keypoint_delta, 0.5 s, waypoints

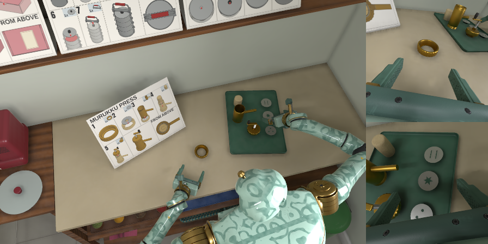R 414 1387 830, -24 76 61, 93 1 36, 110. L -3 1415 555, 33 38 87, 94 -1 -35, 88. Base. Camera 1467, -3 86 50, 100 3 0

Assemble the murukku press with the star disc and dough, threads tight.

R483556542541499518463498486 B500500500
